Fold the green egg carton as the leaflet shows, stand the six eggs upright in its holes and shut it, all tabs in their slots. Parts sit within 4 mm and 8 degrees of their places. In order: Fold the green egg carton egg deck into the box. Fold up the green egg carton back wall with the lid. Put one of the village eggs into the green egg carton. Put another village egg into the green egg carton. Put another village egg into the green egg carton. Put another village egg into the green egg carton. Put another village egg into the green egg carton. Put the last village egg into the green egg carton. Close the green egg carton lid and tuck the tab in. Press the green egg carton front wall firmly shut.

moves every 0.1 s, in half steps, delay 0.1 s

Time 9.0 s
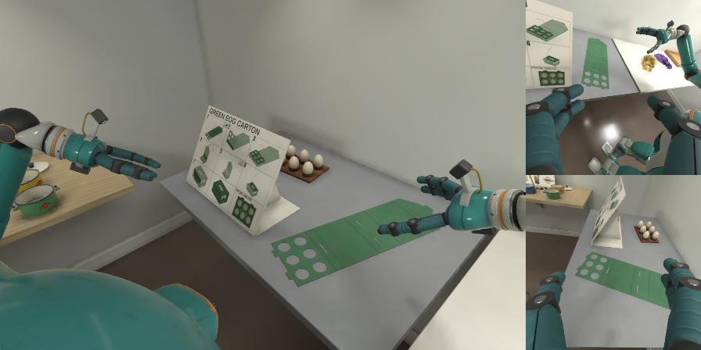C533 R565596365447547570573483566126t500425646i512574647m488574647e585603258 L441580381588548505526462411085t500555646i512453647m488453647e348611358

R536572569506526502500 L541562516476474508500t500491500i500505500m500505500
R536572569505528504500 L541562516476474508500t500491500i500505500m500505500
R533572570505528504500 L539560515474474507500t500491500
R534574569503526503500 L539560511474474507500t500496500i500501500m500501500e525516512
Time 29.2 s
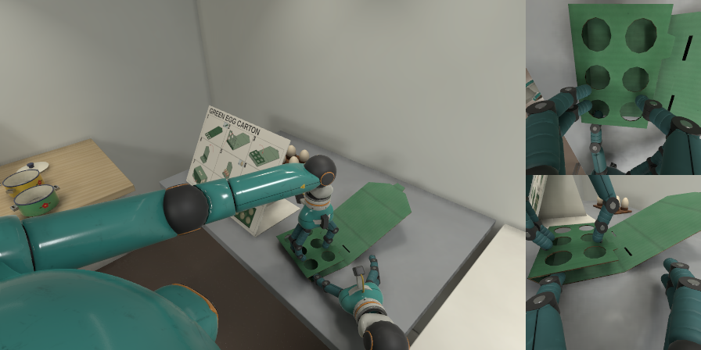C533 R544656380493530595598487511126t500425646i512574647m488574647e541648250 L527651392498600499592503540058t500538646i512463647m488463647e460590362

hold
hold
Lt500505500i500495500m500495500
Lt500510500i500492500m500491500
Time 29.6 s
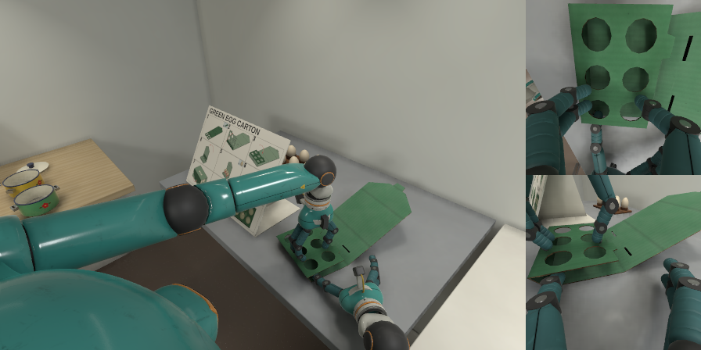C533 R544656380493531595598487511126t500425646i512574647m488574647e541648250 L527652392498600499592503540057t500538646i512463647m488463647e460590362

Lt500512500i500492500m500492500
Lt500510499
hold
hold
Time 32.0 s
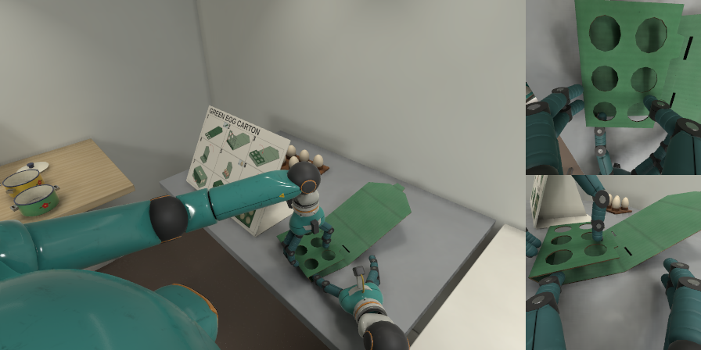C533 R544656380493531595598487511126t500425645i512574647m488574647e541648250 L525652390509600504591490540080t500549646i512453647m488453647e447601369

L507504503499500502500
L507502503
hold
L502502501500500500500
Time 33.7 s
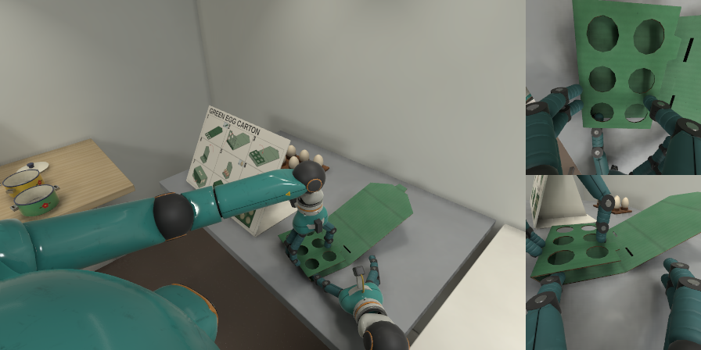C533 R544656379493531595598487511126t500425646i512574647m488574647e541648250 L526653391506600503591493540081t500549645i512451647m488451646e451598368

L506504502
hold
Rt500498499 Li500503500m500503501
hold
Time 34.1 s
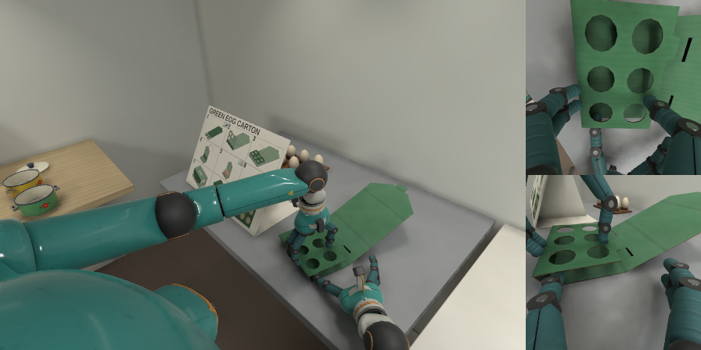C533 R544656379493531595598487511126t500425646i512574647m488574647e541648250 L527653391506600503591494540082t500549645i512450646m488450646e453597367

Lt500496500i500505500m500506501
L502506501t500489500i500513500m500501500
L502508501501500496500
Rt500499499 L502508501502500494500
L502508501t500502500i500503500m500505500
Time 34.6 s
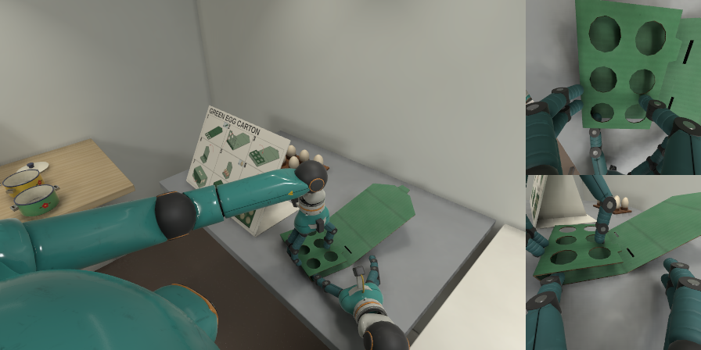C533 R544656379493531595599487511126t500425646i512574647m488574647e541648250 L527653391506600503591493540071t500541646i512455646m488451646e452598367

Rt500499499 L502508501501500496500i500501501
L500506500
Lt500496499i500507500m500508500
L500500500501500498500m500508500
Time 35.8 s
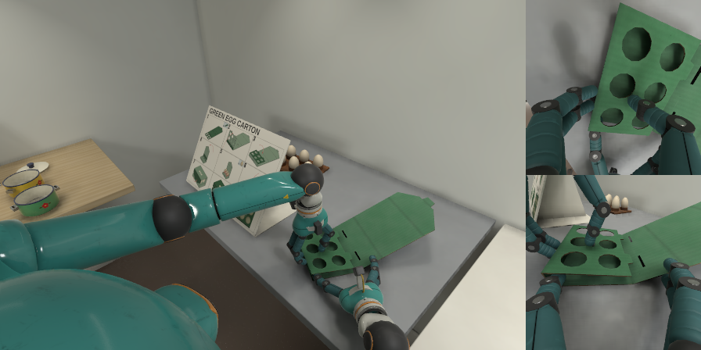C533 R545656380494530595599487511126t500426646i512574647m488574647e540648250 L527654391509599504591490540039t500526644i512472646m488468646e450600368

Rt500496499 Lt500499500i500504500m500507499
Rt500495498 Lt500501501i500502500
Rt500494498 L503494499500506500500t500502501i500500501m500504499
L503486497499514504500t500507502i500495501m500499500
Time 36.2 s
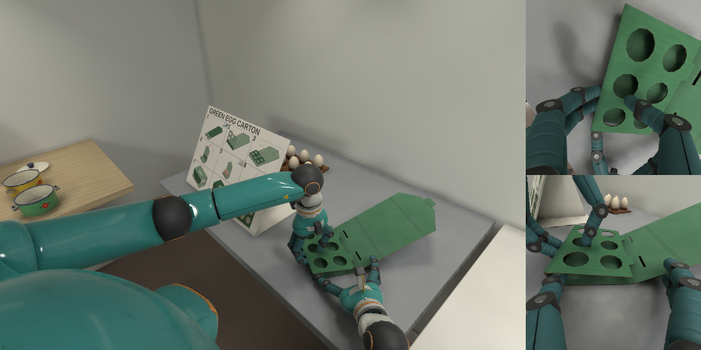C533 R545656380494530595599487511126t500427646i512574647m488575646e540648250 L527654391509600504591490540033t500523643i512476646m488471646e450600368

Rt500494498 L508482497498518506500t500512501i500490500m500494500
Rt500494498m500499501 L512486496497522507500t500512501i500489500m500493500
Rt500496498m500499500 L513494499497522507500t500510500i500492500
L513500499497522507500t500507500
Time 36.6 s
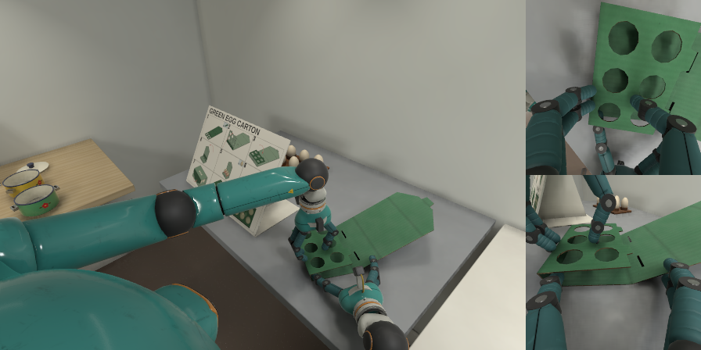C533 R544656380494530595599487511126t500423645i512574647m488574647e540648250 L528651391506600502596494528049t500533645i512468646m488467646e454596367

L509502499498516506500t500505500
Rt500499499 L503500499499508502500
hold
Rt500501500
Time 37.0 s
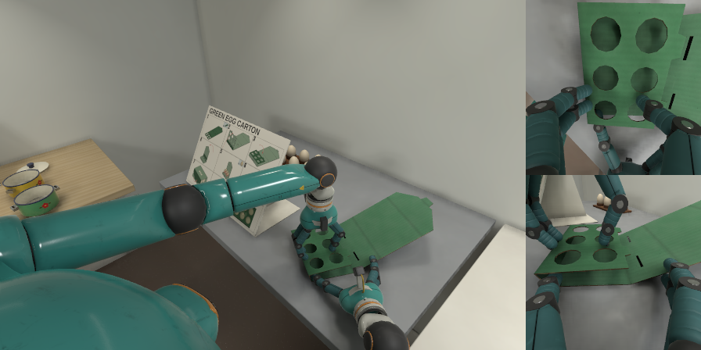C533 R544656380493530595599487511126t500422644i512574647m488573646e540648250 L530651390502600500599498516058t500540645i512464646m488464646e459591364

Lt500500501
Rt500501501 Lt500499501
Rt500501501
Rt500502501 L501500503t500498500
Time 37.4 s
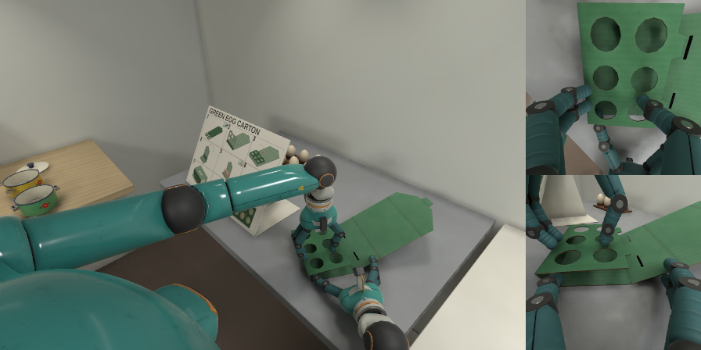C533 R544656380493531595599487511126t500423644i512574647m488574646e540648250 L530651390502600500599498516059t500540646i512464646m488464646e459591364

hold
Rt500502501 Lt500498500
Rt500502501
hold
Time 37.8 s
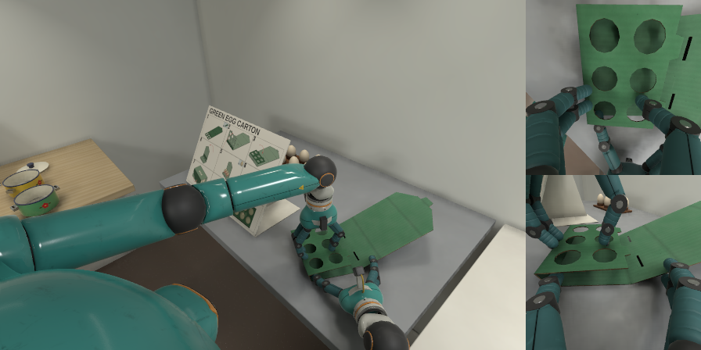C533 R544656379493531595598487511126t500424645i512574647m488574646e541648250 L530651391502600500599498516057t500538646i512464646m488464646e459591364

hold
Rt500502501 L496504499501498496500t500499499
Rt500503501 L491504496503498493500
L488504498
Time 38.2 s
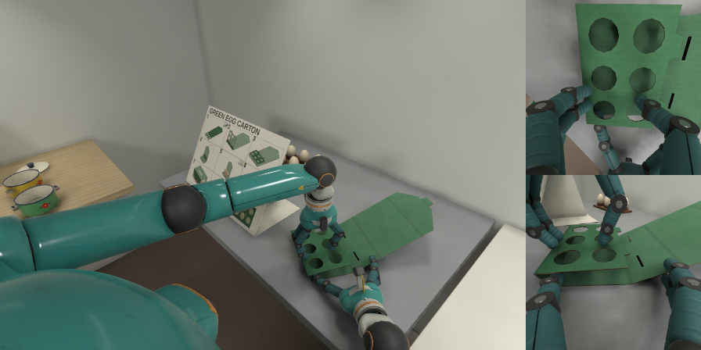C533 R544656379493531595598487511126t500424645i512574647m488574646e541648250 L530651390504600501599496517056t500537646i512464646m488464646e457592365

hold
hold
Rt500501500
hold
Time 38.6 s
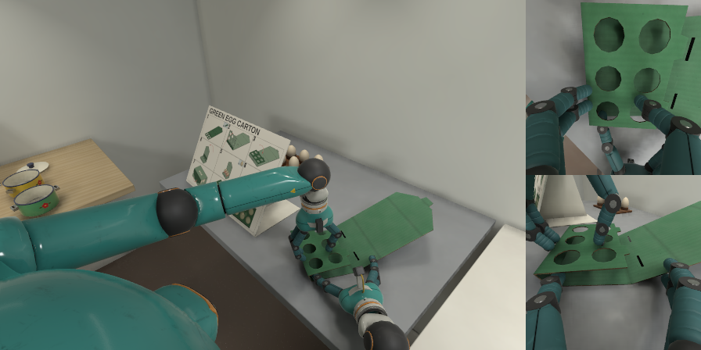C533 R544656379493531595598487511126t500426646i512574647m488574646e541648250 L528651390506600502598494517055t500537645i512464646m488464646e454595367

L501502498499500497500
L503504499500500494500
L502508501501500492500t500501501
Rt500499500 L503506503
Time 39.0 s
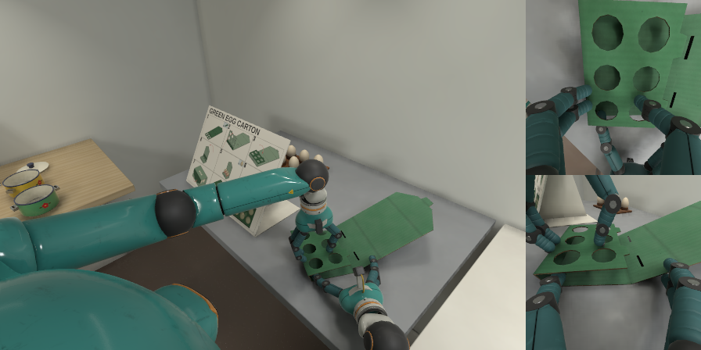C533 R544656379493531595598487511126t500426646i512574647m488574646e541648250 L529652390509600502598491517056t500536645i512464646m488463646e453596368

Rt500499500 L506508502500498500500
L509510504
L511510504499500502500i500502501m500503501
L512512502
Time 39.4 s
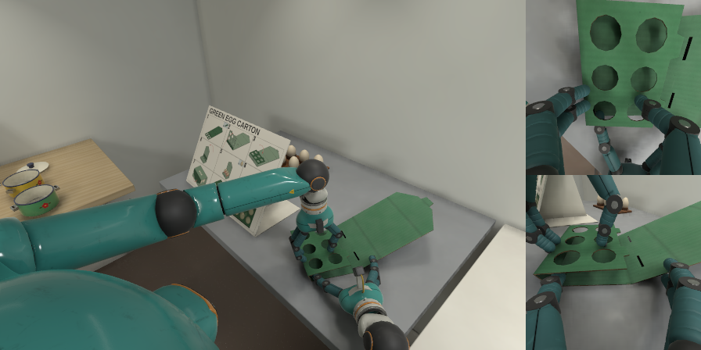C533 R544656379493531595598487511126t500426646i512574647m488574646e541648250 L529652390508600501598492518059t500537646i512461646m488461646e453596367

L512514502502500501500t500496499i500504500m500504500
Rt500499499 L509514504t500491498i500508499m500507499
L507512503501500498500t500487497i500511499m500511499
Rt500498499 L506510502t500503500i500501500m500503501
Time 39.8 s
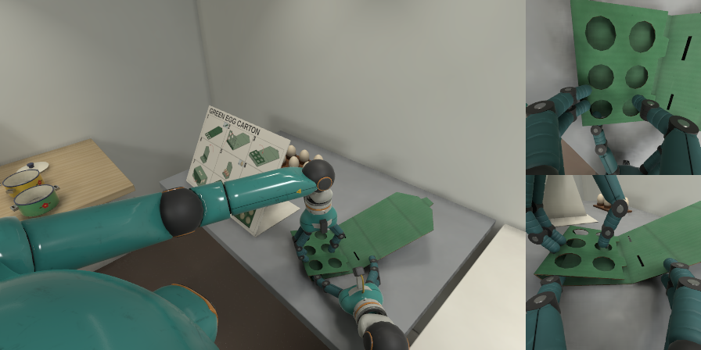C533 R544656379493530595599487511126t500426646i512574647m488574646e540648250 L531652390506600501598494517051t500532645i512465646m488462645e457593364

L504508501501500498500i500497501
Rt500499500
L504508501t500504501m500501502
Li500497500
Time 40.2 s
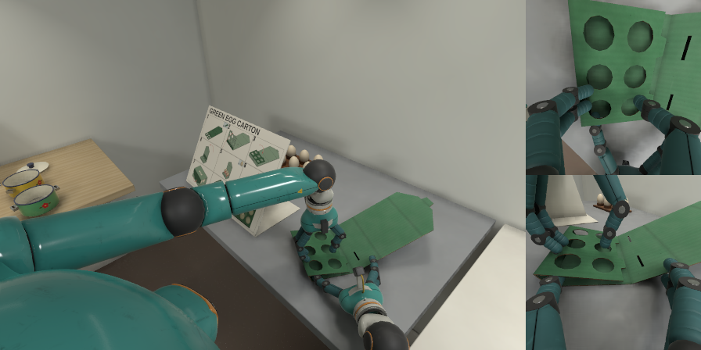C533 R544656379493530595599487511126t500425646i512574647m488573646e540648250 L531653390506600501598494517055t500536645i512466646m488463646e458592364

hold
L502506501m500503501
L500496500499500502500i500499500
L496488500499500504500i500501500
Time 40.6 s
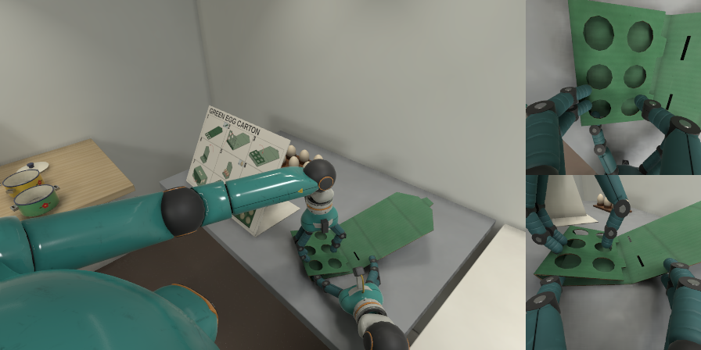C533 R544656379493530595599487511126t500426646i512574647m488573646e541648250 L531652390505600501598495517057t500537646i512463647m488463647e458592364

L488488498500500504500i500501500
R500498500500500500500t500501500 L479496498m500500499
R500488500498500506500t500501500 L473504498501500492500
R504478501498500510500t500499500 L474508496502500484500m500499500e434556533
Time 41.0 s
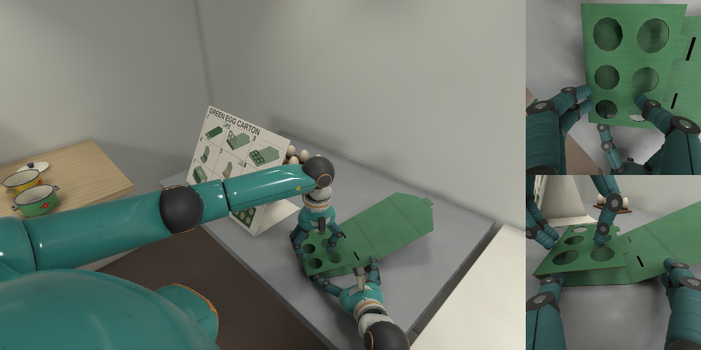C533 R544656379493531595599487511126t500425646i512574647m488573646e541648250 L529650390502600501598497517056t500537646i512464647m488465647e456593366

R507482503t500499500 L482508497m500499500e458540516
R509496504500500500500t500499500 L494504498m500499500e489512502
R506514500501500492500
R502520501503500486500
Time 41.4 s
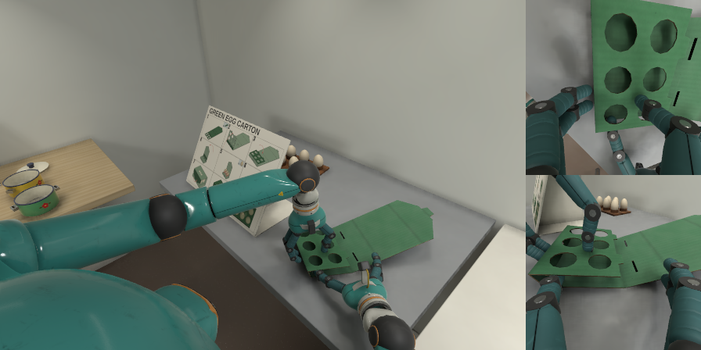C533 R546653380492531595599490511126t500424645i512574647m488573646e542647251 L525651389510599502598490517056t500538646i512464647m488464647e447601370

R498518499502500490500
hold
hold
L501502496501500498500t500499499
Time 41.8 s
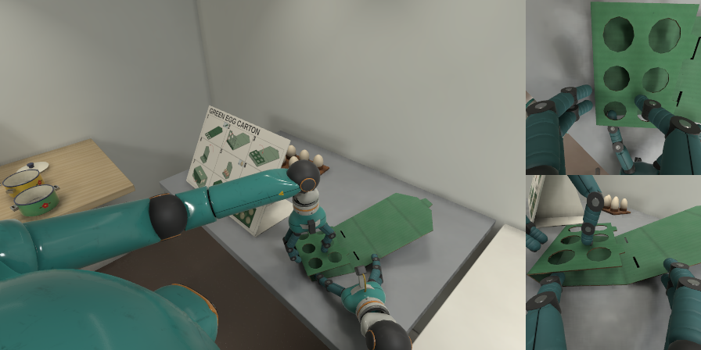C533 R546655380494530595598485511126t500425646i512574647m488573646e542648250 L525651389510599502598490517056t500537646i512464647m488464647e447600370

L502504484503500493500
L501508470503498486500
L503510465503498482500
L507510466503500482500
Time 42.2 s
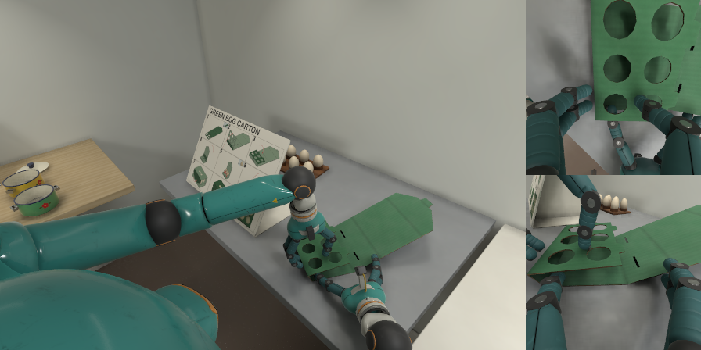C533 R546655380494530595598485511126t500425646i512574647m488573646e542648250 L525652386516599503597484518055t500536645i512464647m488464647e444604371

L510506480t500501501
L515504495
Rt500500499 L517502500499500502500
L516502502
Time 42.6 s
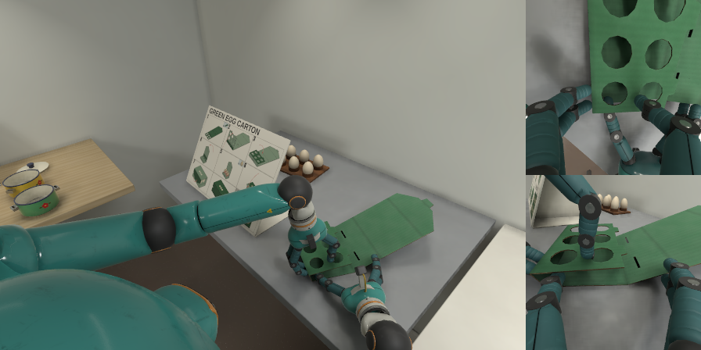C533 R546655380494530595598485511126t500425646i512574647m488574646e542648250 L528653382523597505595476518056t500537645i512464647m488464646e441609370

Rt500499499 L516502504499500502500
L518502505
L518500505m500501500
L516502504m500502500
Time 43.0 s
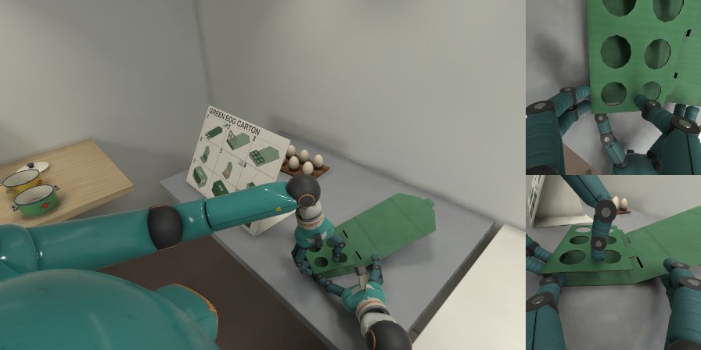C533 R546655380494530595598485511126t500426645i512574647m488574646e542648250 L531653382522597504596478518057t500537646i512463647m488463646e445606369

Rt500497499 L510502502i500502500
Rt500496499 Li500504500m500504500
Rt500495499
Li500505500m500505500
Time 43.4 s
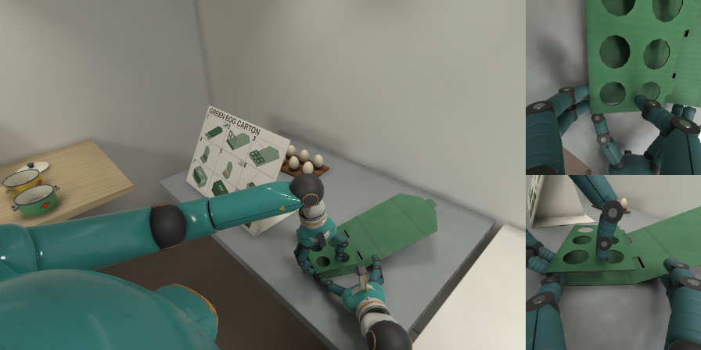C533 R546655380494530595598485511126t500427646i512574647m488574646e542648250 L533653382522598504596478518059t500537646i512461647m488461646e447605368

Rt500494498
Li500506500m500506500
Rt500493497
L500502500i500506500m500506500
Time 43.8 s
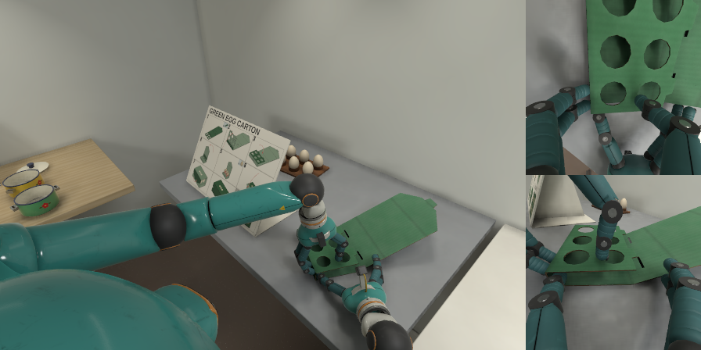C533 R546655380494530595598485511126t500427647i512574647m488574646e542648250 L533653382522598504596478518058t500537646i512462647m488462647e447605368

Rt500493496 L492500499501502498500i500506500m500506500
Rt500492496 L483500500m500506500
L478500502500502500500
L477498510
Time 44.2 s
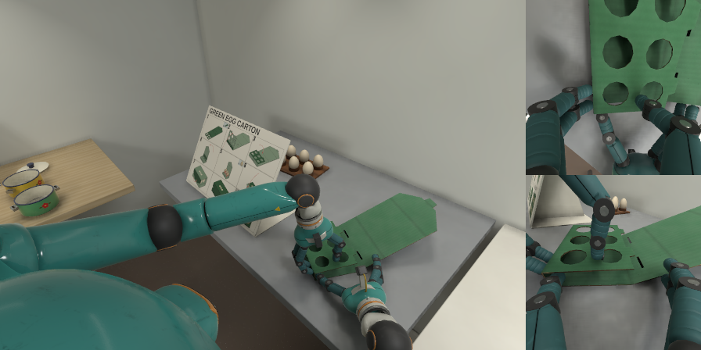C533 R546655380494530595598485511126t500424645i512574647m488574646e542648250 L530653382522597504596477517056t500538646i512465647m488466647e445606369

L482498525499500502500
R500498500499500502500 L489500534t500498500i500499500m500498500
R500488500497500507500t500498499 L496500533i500497500m500497500
R505478491498500512500t500500499 L501500524i500497500m500496500
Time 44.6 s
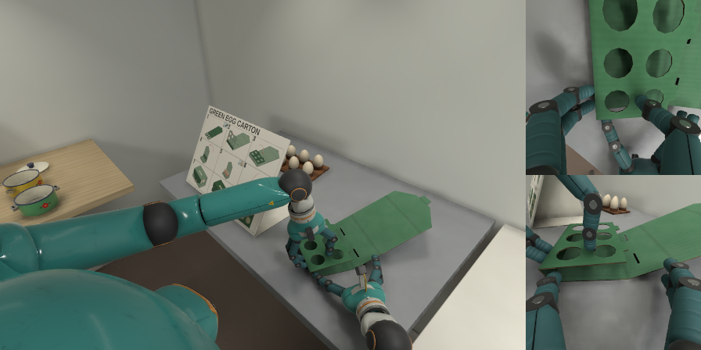C533 R546655380494531595599487511126t500421644i512574647m488574646e541648250 L527653388521598504596478517054t500537646i512467647m488467647e442606371

R521480463500506506500t500503501 L502500511t500499499
R540488447501512498500t500504502
R566492467498508493500
R588492499498500489500t500502501
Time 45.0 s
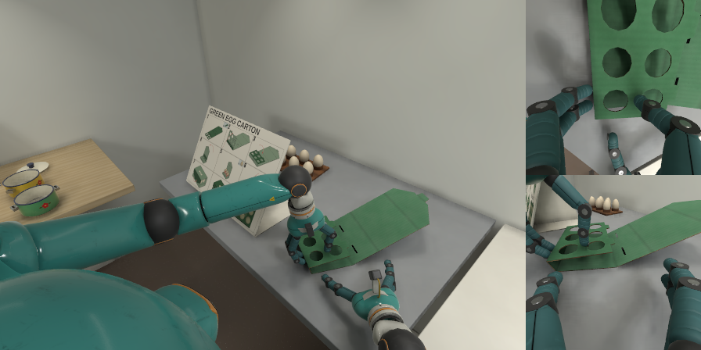C533 R550652373497531595599490506126t500422644i512574647m488574646e541647244 L527653390522598504596478517055t500536645i512464647m488464647e442604371

R596492517498498489500
R599492521498498489500
R598490523498496489500 Lt500501501
R595490526498496489500
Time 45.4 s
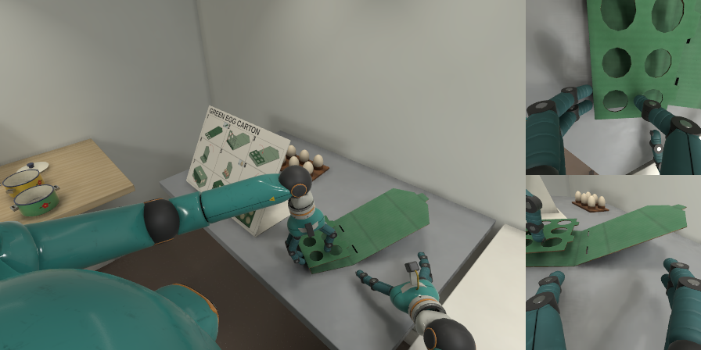C533 R571650375499533595598482507126t500424645i512574647m488574646e558638246 L527653390521598504596478517055t500536645i512464647m488464647e442604371

R590492534498498489500
R573496549498498493500 Lt500501500
R534500573498498499500 Lt500501500
R499500585499498504500
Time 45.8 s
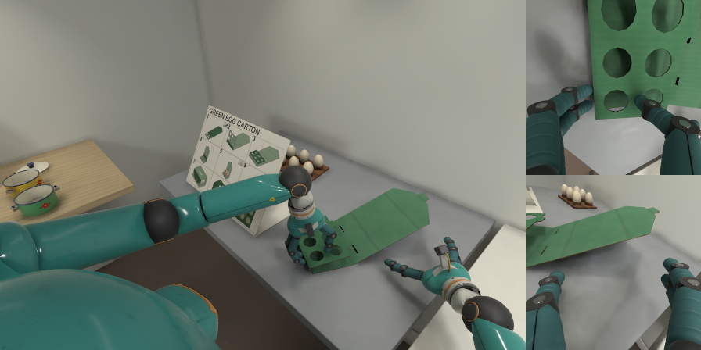C533 R591648385499534594596475510126t500424645i512574647m488574646e572626255 L527653390521598504596478517056t500537646i512464647m488464647e442604371

R479492578500500506500
R472480558500502506500
R465470523499502508500 L502500501
R461466500501502509500 L504500500
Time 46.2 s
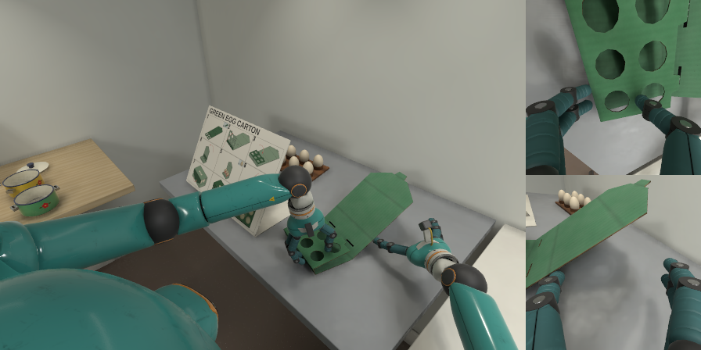C533 R586645400497534594597479511126t500425645i512574647m488574646e571626271 L527653390521598504596478517058t500538646i512463647m488464647e442604371

R459480489500504511500 L504500500
R463492490498504510500 L504500500t500499500
R481498495500502506500 Li500502500
hold
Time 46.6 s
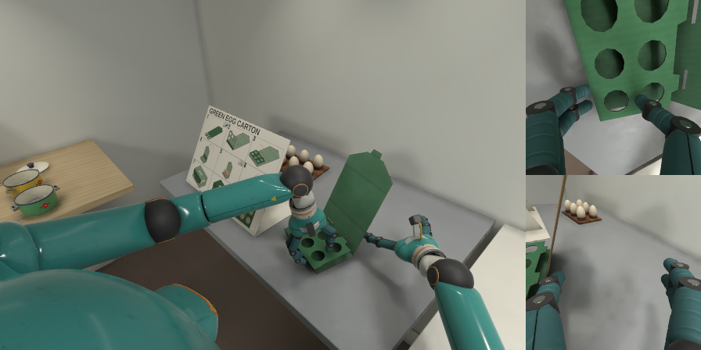C533 R578641398497534594599486508126t500425645i512574647m488574646e568629269 L528653390521598504596478517058t500538646i512462647m488464647e443604371

L502502501i500503499
Rt500500501
R498500499 Lt500499500i500504499
hold
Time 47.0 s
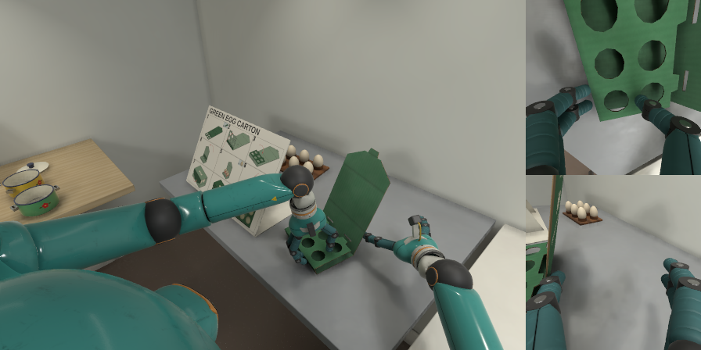C533 R578641398497534594599487508126t500425646i512574647m488574646e568629269 L528653390521598504596478517057t500538646i512463646m488464647e443604371

hold
R495508509498492499500t500499499 L503500499500492500500i500504500
R494514515498486499500e522472515 L506500496499484502500
R494514517498484499500t500498498 L508500495499482502500i500504500
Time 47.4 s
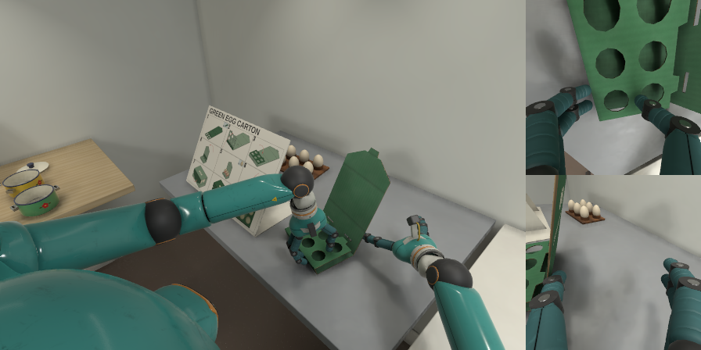C533 R577642399494534594598486511126t500426647i512574647m488574646e568629270 L528653390521598505596478519057t500537646i512463646m488464647e444604371

R494516515498482499500 L510500495499480502500i500504500
R492516516498482499500 L508502497499480502500
R490512515498484499500t500497499 L508500497500482500500
R492508510498490499500 L505500498500490500500
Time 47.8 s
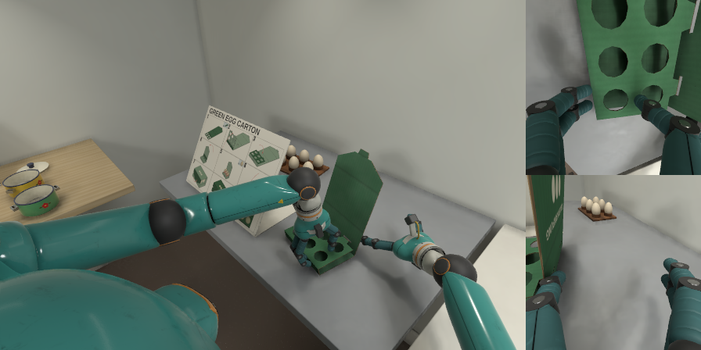C533 R576645403481536592596486525126t500426646i512574647m488574646e571624275 L530653389519598507592480535056t500537646i512464647m488464647e447603369

hold
Rt500498499
hold
R500500500500498500500 L502500501
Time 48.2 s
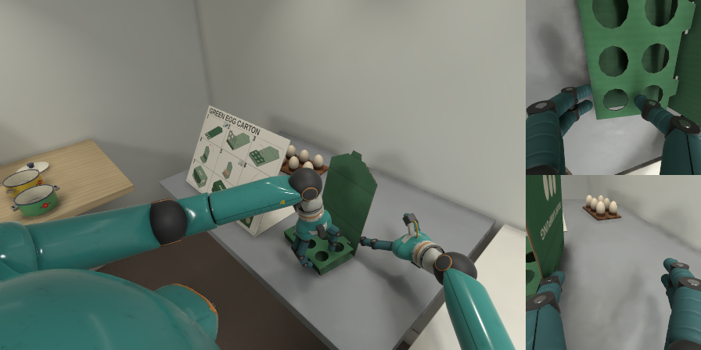C533 R575646403479536591595486528126t500425645i512574647m488574646e571624277 L531653389518598508591480537056t500537646i512464647m488464647e447603369

R496504505500492500500 L502500501499500502500
R492506510500488500500 L502502501499500504500
R492508505500492500500 L502502501498500506500i500503500
R494506500 L502502501496500505500
